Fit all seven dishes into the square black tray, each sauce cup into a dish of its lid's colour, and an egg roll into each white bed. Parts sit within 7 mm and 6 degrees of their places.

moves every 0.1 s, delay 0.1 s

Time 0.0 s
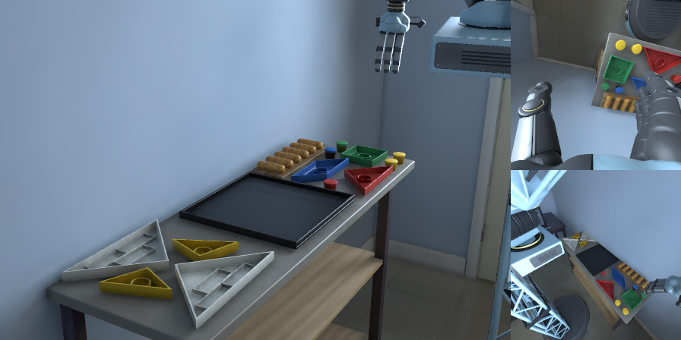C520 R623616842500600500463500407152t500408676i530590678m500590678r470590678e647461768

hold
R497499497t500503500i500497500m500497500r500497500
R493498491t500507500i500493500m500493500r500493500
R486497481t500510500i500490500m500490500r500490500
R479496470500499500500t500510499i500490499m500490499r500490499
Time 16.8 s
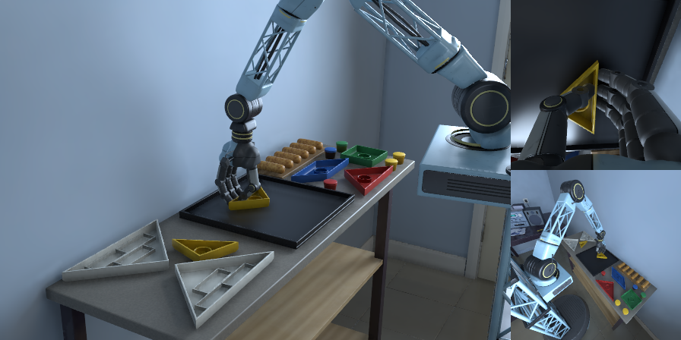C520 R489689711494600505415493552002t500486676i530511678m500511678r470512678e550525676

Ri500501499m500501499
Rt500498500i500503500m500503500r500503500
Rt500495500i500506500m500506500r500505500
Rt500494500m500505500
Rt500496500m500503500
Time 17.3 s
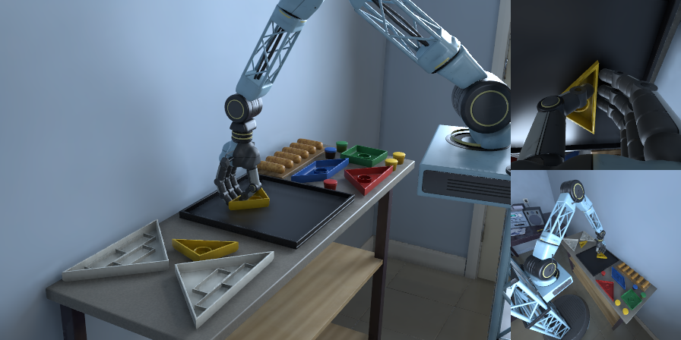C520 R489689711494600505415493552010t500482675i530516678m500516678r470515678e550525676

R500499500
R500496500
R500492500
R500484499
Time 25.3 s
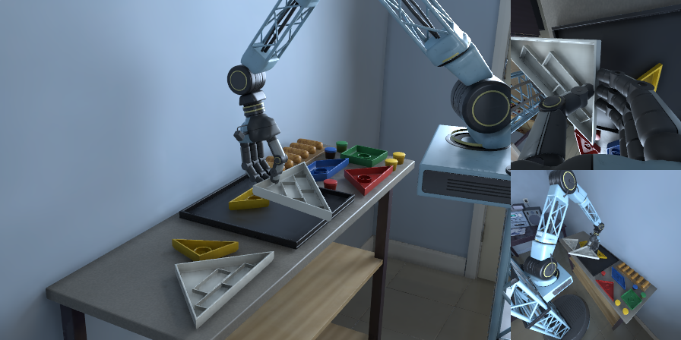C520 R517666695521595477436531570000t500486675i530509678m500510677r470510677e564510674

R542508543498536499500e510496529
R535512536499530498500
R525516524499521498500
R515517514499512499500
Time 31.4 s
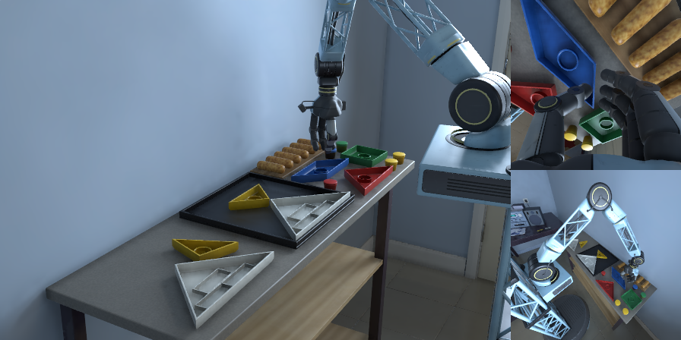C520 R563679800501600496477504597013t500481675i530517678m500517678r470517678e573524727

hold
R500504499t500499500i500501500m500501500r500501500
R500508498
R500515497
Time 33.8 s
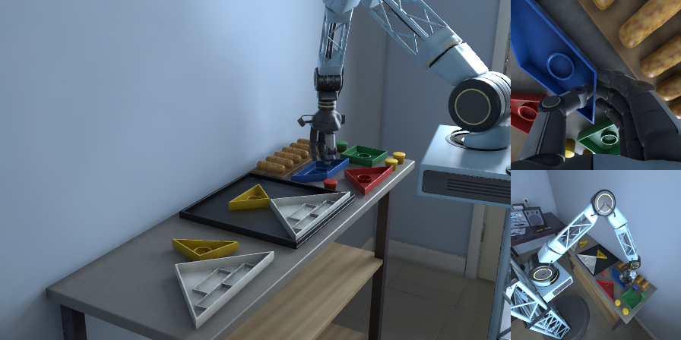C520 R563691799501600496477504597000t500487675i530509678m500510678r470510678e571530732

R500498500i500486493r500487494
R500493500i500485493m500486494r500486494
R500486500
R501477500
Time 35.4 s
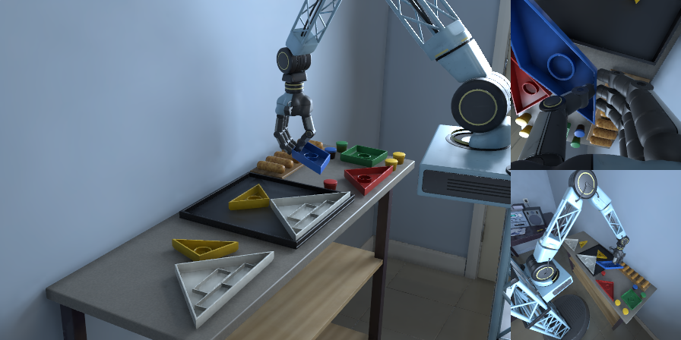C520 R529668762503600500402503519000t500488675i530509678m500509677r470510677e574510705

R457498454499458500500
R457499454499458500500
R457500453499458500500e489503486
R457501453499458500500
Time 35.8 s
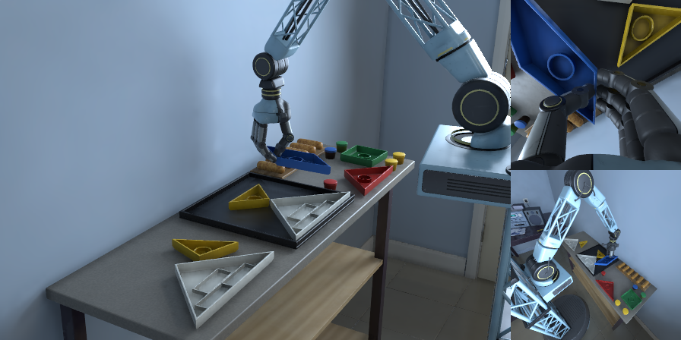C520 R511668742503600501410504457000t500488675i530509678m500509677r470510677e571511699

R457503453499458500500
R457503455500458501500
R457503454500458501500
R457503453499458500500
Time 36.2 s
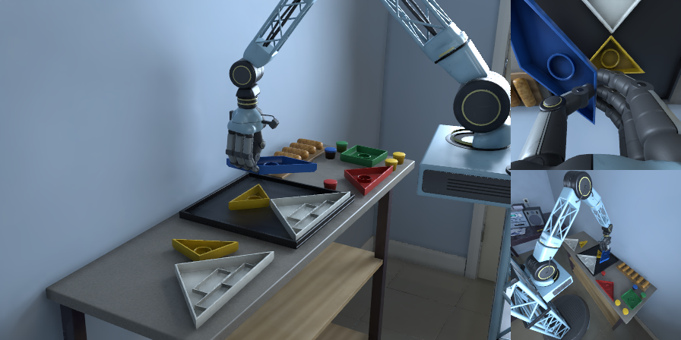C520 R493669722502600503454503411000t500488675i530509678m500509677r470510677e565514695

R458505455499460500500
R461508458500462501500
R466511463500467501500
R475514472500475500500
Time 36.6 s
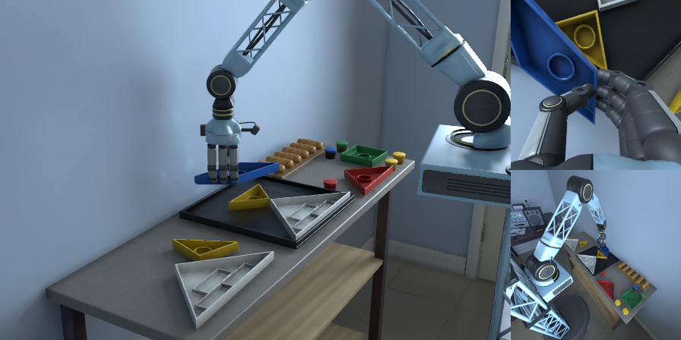C520 R476673703500600503508503400000t500488675i530509678m500509677r470510677e557521694

R484514483500484500500
R493512492500493501500
R499508498500498501500
R500503500
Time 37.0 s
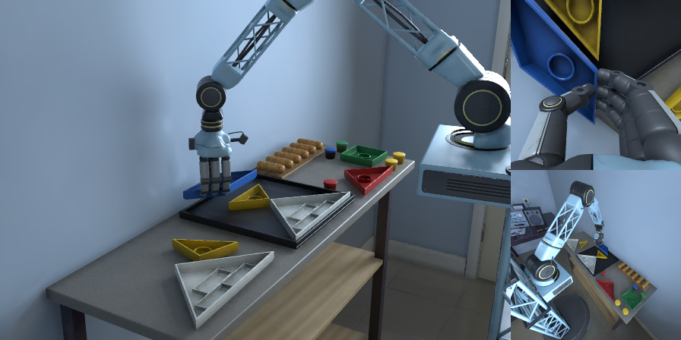C520 R472678698499600503524503403000t500488675i530509678m500509677r470510677e553526694

hold
hold
hold
R501503501501500500500
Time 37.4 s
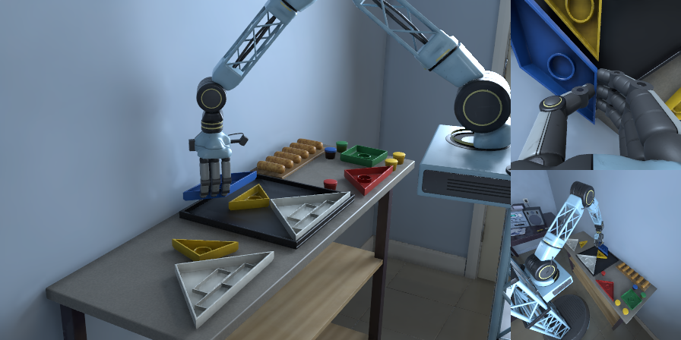C520 R472678698499600503523503403000t500488675i530509678m500509677r470510677e553526695

R502507501
R502514500502501500500
R502518500e490509492
R501518499e491509494
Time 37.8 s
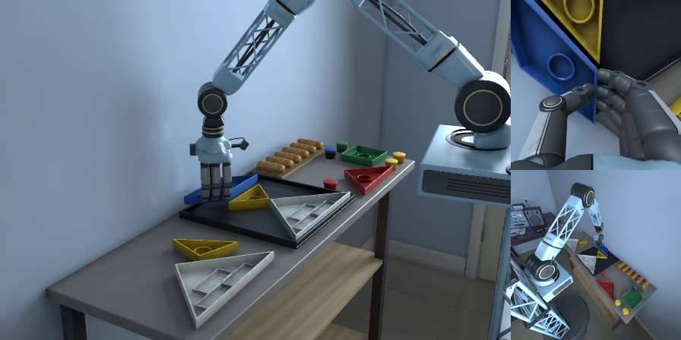C520 R472684698499600504523504403000t500488675i530509678m500509677r470510677e550529693

R500514500
R501510501
R500506500
R500502500
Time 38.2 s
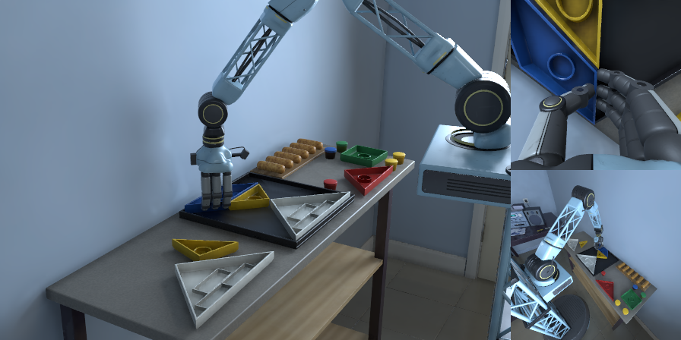C520 R472689699499600504523505403000t500488675i530509678m500509677r470510677e548532693

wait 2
Ri500485493m500488495
R500500500t500519491i500488495m500491496r500490496
Rt500506498i500496499m500497499r500496499
Rt500499500i500501500m500501500r500501500
hold
Rm500501500r500501500
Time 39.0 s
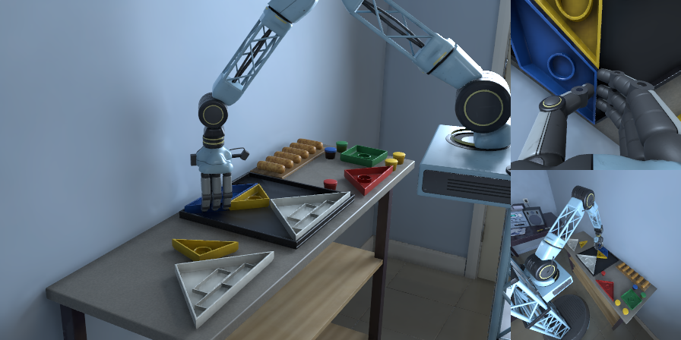C520 R472689699499600505523505403002t500486675i530511678m500511678r470512678e548532693

Rt500500499i500501500r500501500
Rt500497500i500503500m500503500r500503500
Rt500496499i500505499m500505499r500505499
Rt500495500i500504500m500504500r500503500
Rt500498500i500504500m500503500r500502500
R500499500r500501501
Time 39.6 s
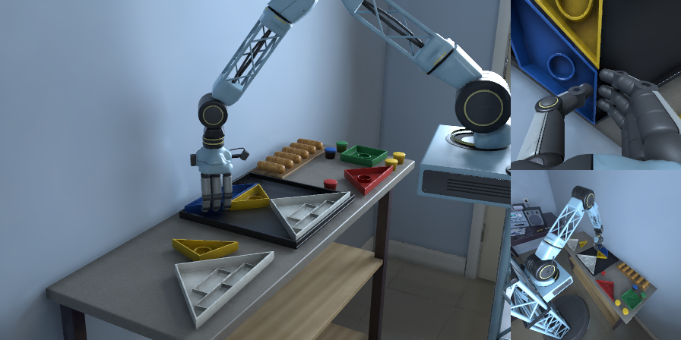C520 R472689699499600505523505403010t500481675i530515678m500515677r470515677e548532693

R500496500r500501500
R500492499t500500501m500501500
R501486499r500501500
R501480497500499500500t500499500
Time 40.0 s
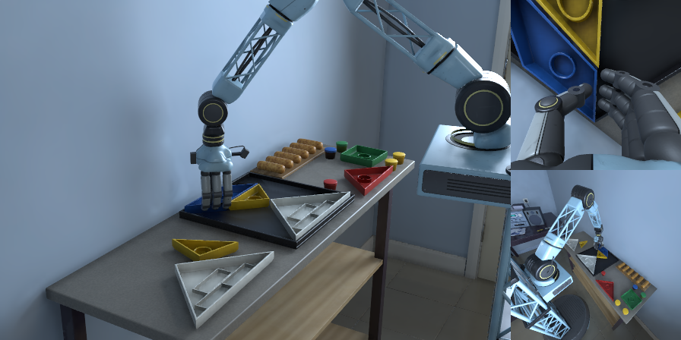C520 R472686698499600505523505403011t500481676i530517678m500516677r470516678e549530692

R502477490500497500500
R504478480501495500500m500501501
R506481466501493500500
R508485454501490500500
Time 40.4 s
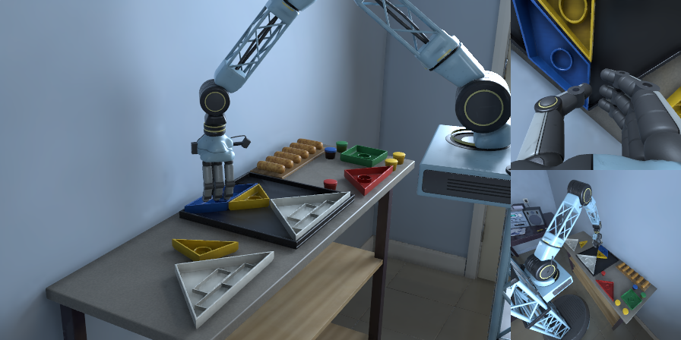C520 R474677690498600506530506405013t500481675i530516678m500517678r470516678e554523688

R510489446501488500500
R511492442502487500500
R512494440502486501500
R512495440501486501500
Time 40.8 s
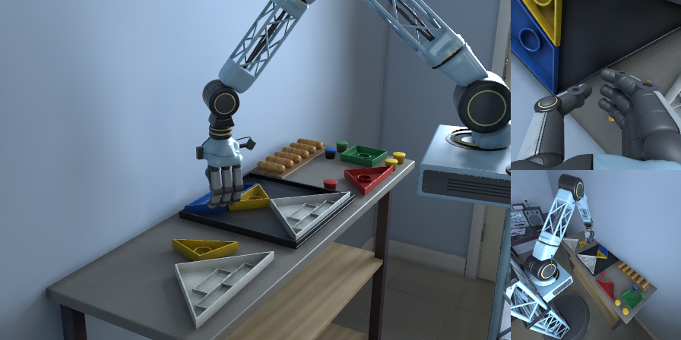C520 R479673666496600508547509412013t500481675i530517678m500518678r470516678e557517675

R512497440501487500500e504494467
R511499440501487501500
R511501439501486501500
R512502440501486501500
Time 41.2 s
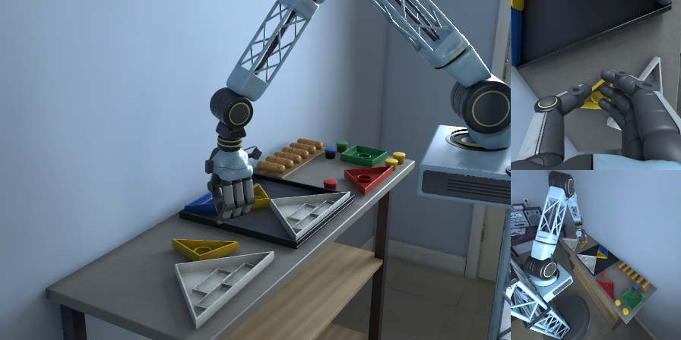C520 R484672640493599508564511424013t500481675i530517678m500518678r470517678e559515661

R512505441501486501500
R512507441501487501500
R511508441501487501500
R511509443501487501500
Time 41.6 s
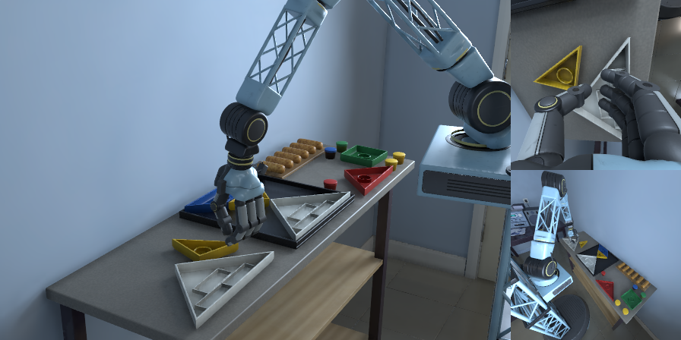C520 R489675614490599509577513438013t500481675i530517678m500518678r470517678e558517648

R510509448501488502500
R508508457500490502500
R506505470500493501500
R504503482500496500500
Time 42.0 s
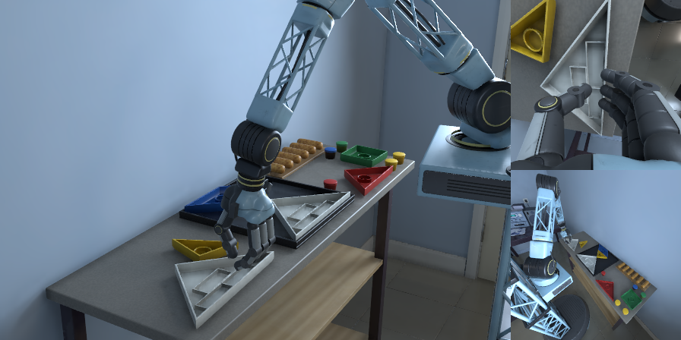C520 R493678596487599508585516451013t500481675i530517678m500518678r470517678e558520637

R502502491
hold
hold
hold
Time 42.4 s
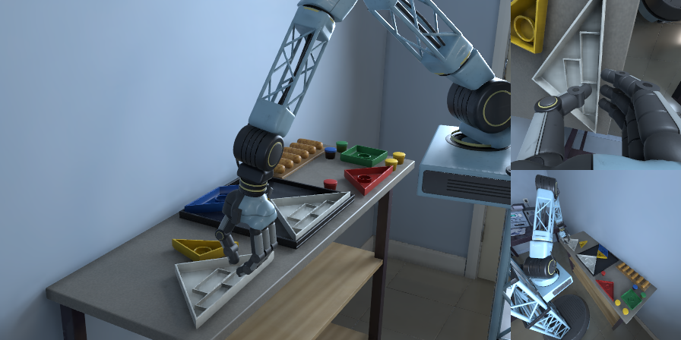C520 R493679593487599508586515452013t500481675i530517678m500518678r470517678e558521636

R501503500t500499500i500502500r500502500
R501508501
R500515501i500501500
R500519500
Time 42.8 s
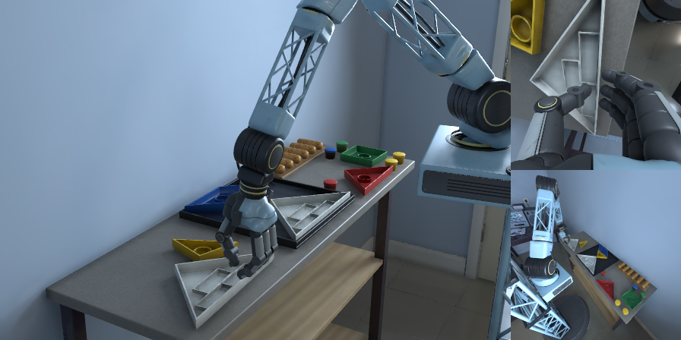C520 R494682594487599508586515452014t500480675i530518678m500518678r470518678e556523635

R501520500500499501500e494510489
R501518500e496508489
R501511500e497506493
R500507501e498504497
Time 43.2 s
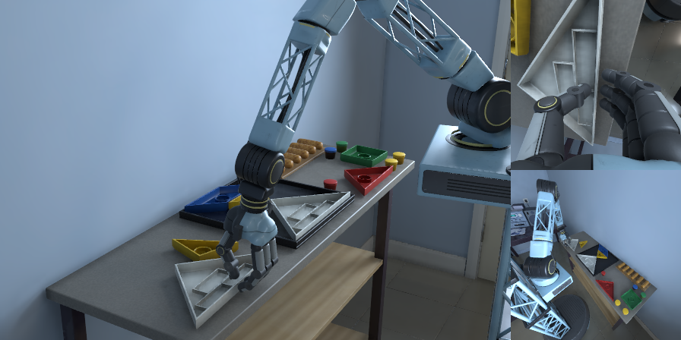C520 R494690593486599508586516452014t500480675i530518678m500518678r470518678e554527631

Re499502499
hold
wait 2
Rt500501500i500498500m500497499r500499500
Rt500504500i500495500m500494499r500496500
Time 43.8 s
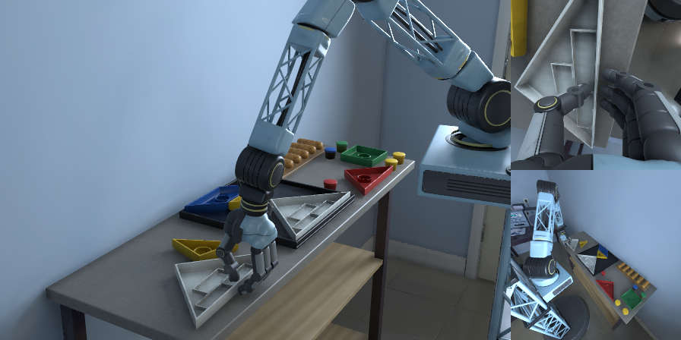C520 R494691593486599508586516452014t500480675i530518678m500517678r470518678e554527631

Rm500494500
Rt500504500i500495500r500496500
Rt500504500i500495500m500496500r500496500
Rt500504500i500495500m500495500r500496500
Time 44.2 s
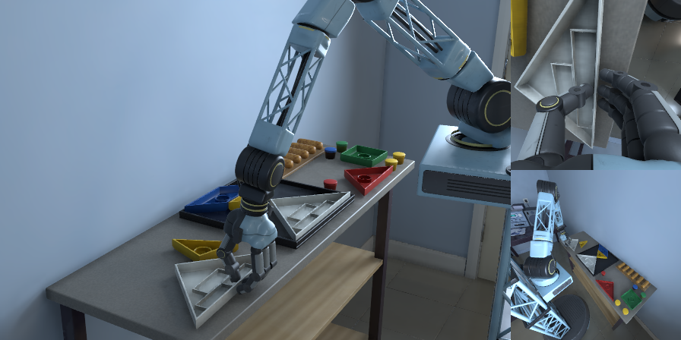C520 R494691593486599508586516452005t500484675i530513678m500512678r470514678e554527631

Rt500504500i500495500m500495500r500496500
Rt500499500i500500499m500500499r500496500
R500500500i500500499m500500499r500496500
Rt500505498i500496498m500495498r500499499
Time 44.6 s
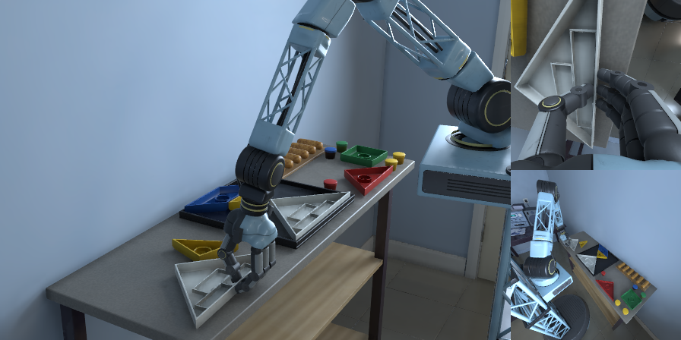C520 R494690593486599508586516452003t500484676i530511678m500511678r470510678e554527631

Rt500516494i500491497m500490497r500495497
Rt500525488i500486495m500485495r500490495
R500499500t500527486i500485494m500484493r500488494
R500495500r500488495
R500490500
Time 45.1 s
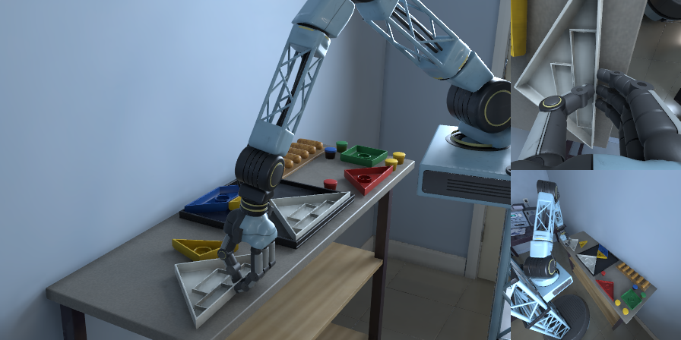C520 R494690593486599508586516452000t500487675i530508678m500509678r470509677e554527631

R500481501
R500472501
R500465503500503500500
R501465509500506500500
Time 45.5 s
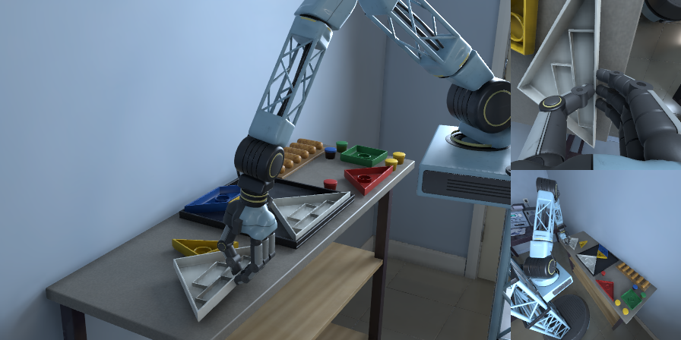C520 R494681594486599508586516452000t500487675i530508677m500509678r470510677e558521635

R500470521500513501500
R499476534500521501500
R499484547501529501500
R499490558501536500500
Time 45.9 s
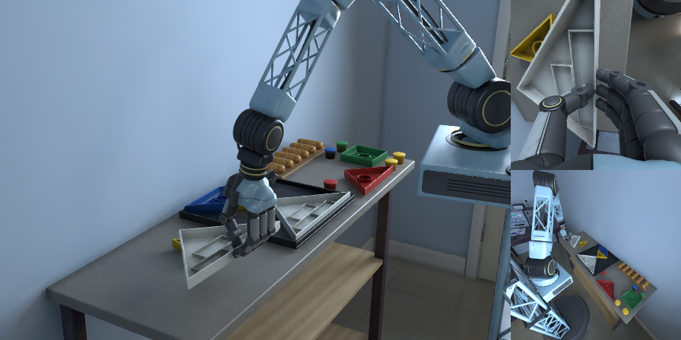C520 R493670604488599510572516433000t500487675i530508677m500509678r470510677e564513641

R499494563501540500500e506493508
R499497565501541501500
R500500564502540501500
R499502564502540500500
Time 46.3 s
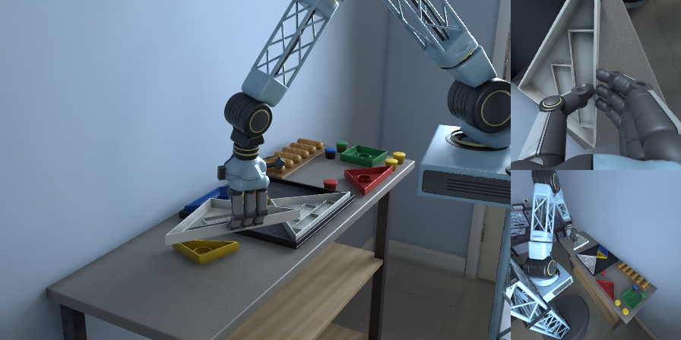C520 R493668631496599516522516404000t500487675i530508677m500509678r470510677e565511646

R499505564502540499500
R499507561502538499500
R499510551502532500500
R500511539502524500500
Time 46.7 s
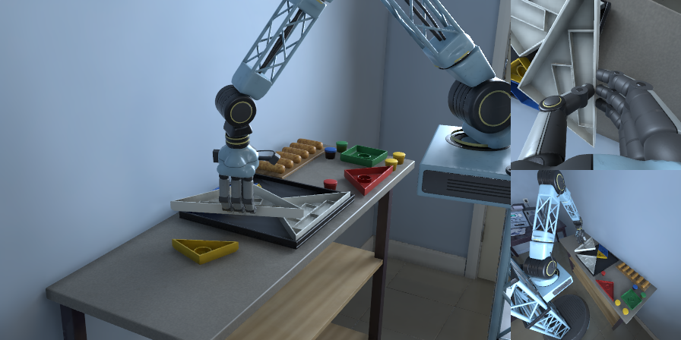C520 R492671658507598516466518407000t500487675i530508677m500509678r470510677e560514653

R500510524501515500500
R500507513501507500500
R500503505
R500500500501500500500
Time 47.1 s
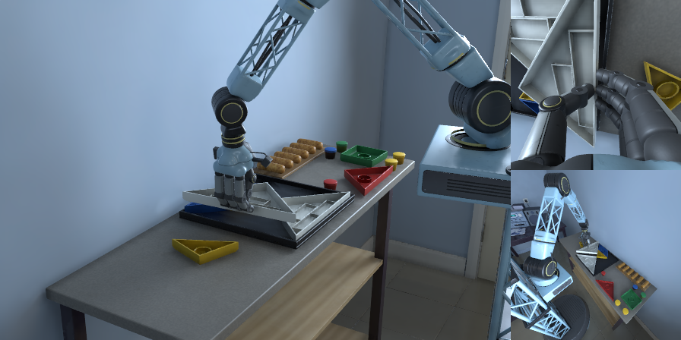C520 R492675667510598515449518416000t500487675i530508677m500509678r470510677e557517656

R500499499501500500500
hold
R500500500501500500500
R500502500501501500500
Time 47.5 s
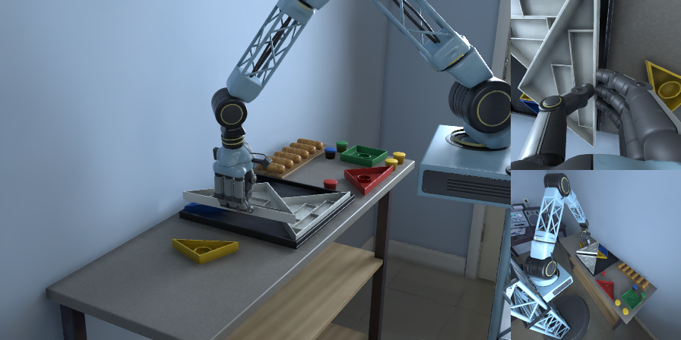C520 R492676667510598516449519416000t500487675i530508677m500509678r470510677e557517655

R500506499501501501500
R500513499501502501500
R501519499502502501500
R500519500
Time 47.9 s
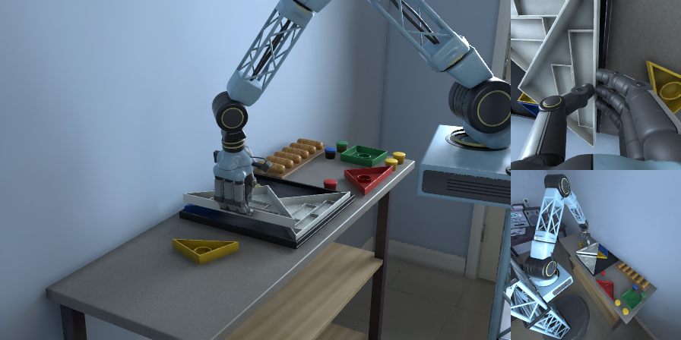C520 R492680667509598516447519418000t500487675i530508677m500509678r470510677e554520653

R500515500i500487494m500483492
R500510501
R500506500
hold
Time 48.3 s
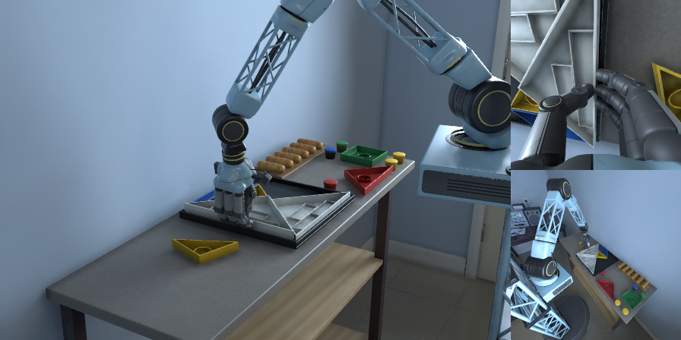C520 R492686667509598517446519418000t500487675i530508677m500509678r470510677e551524653

hold
hold
hold
R501500500500500500500t500513494i500493497m500491496r500494497
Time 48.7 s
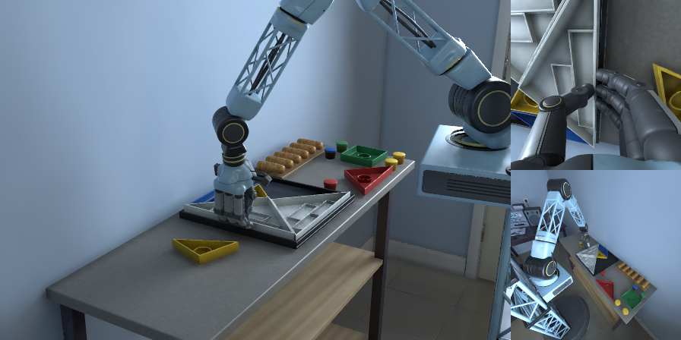C520 R492687667509598517446519418000t500487675i530508677m500509678r470510677e551524653

Rt500501500i500499500m500499500r500499500
R500499501t500499500i500501500m500501500r500501500
hold
Rt500500499i500501500m500501500r500501500
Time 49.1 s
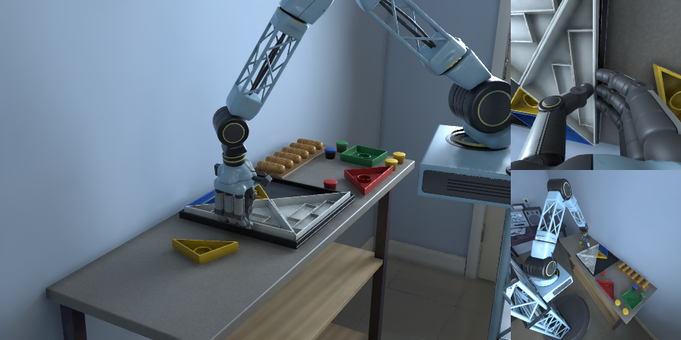C520 R492687667509598517446519418002t500485676i530509678m500510679r470511678e551524653

Ri500502500m500501500r500501500
Rt500495500i500505500m500505500r500505500
Ri500507500m500507500r500505500
Rt500497500i500506500
hold
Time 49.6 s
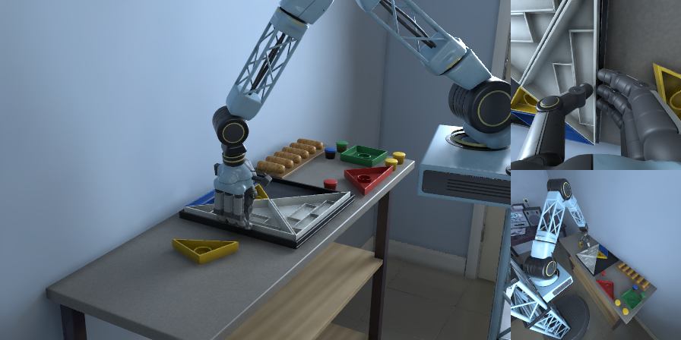C520 R492687667509598517446519418010t500481676i530514678m500515678r470515678e551524653

R500498500i500502500m500502500r500501500
R500495500
R499489499
R497483497499501500500
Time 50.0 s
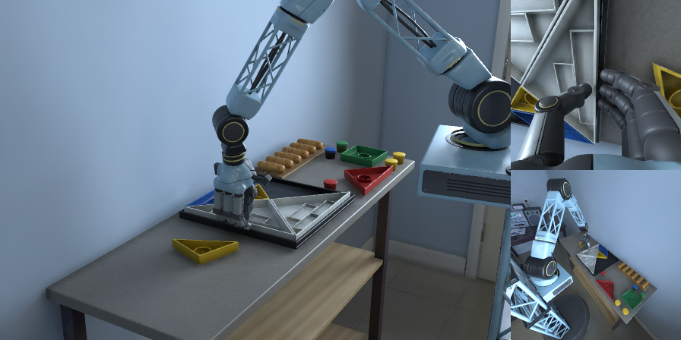C520 R492685667509598517446519418013t500481676i530517678m500517678r470516678e552522653

R491479492498503501500
R482479485497505501500e505495497
R472484476497507502500e498502494
R461490468496509503500e491510494
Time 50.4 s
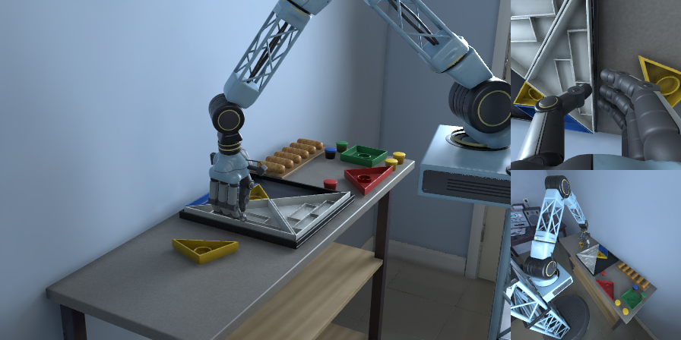C520 R486677662508599513442516420013t500481676i530517678m500517678r470516678e554520652

R456497464494510504500e486517493
R454503462494511504500e483522492
R457506464495510504500e482523492
R461509468495509505500e484522492
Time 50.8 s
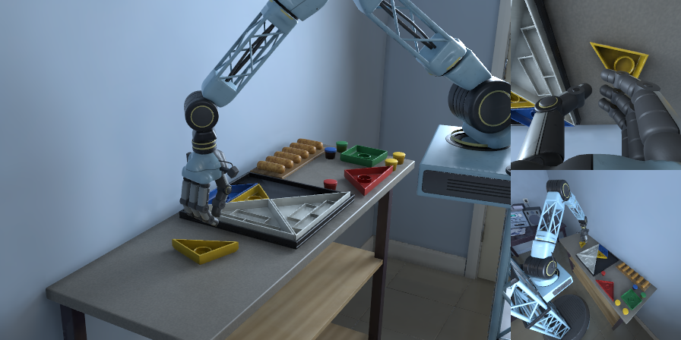C520 R468676646505600505430507429013t500481676i530517678m500517678r470516678e547529648

R471509476496507504500
R481507484497505503500
R490503492
R496501497499501502500
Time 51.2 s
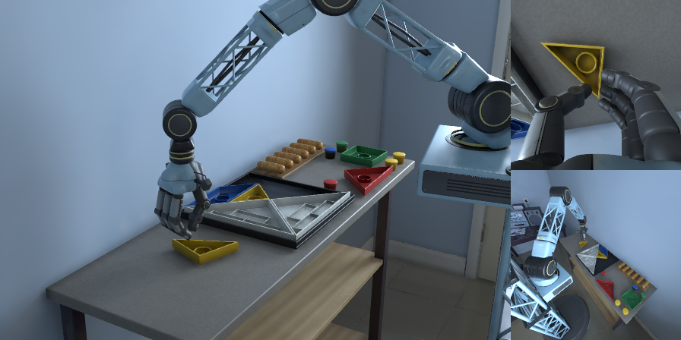C520 R457679636501600500423501436013t500481676i530517678m500517678r470516678e543535646

hold
hold
hold
R500503501t500499500i500501500m500501499r500502500
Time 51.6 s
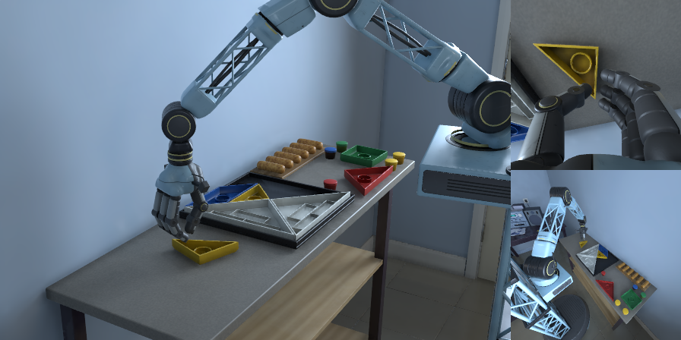C520 R456679636500600500423500436013t500481676i530517678m500517678r470516678e543535646

R500508501
R500515500m500501500
R500520500
R500520500
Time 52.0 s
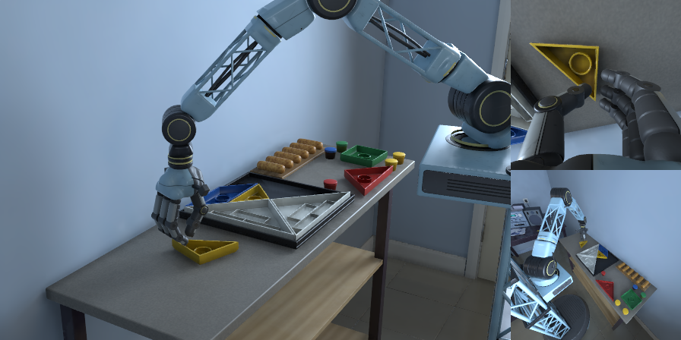C520 R456684636500600500423500436014t500480676i530518678m500518678r470518678e541539646

R500517500
R501512500
R501507500
hold
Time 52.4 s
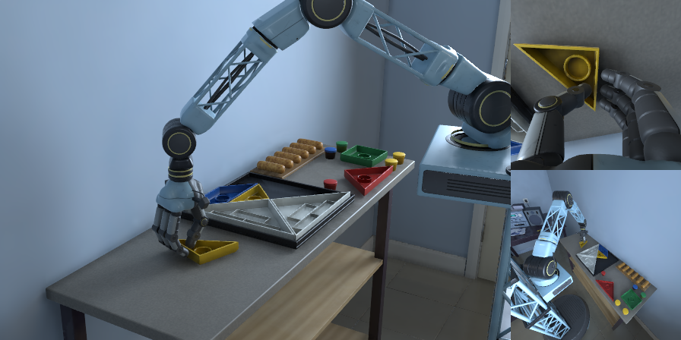C520 R456691636500600500423500436015t500480676i530518678m500518678r470518678e539542646

hold
R500500500
hold
Rt500501500i500499500m500498500r500499500
Rt500505500i500496500m500495500r500496500
Rm500495500
Rt500505500i500496500m500495500r500496500
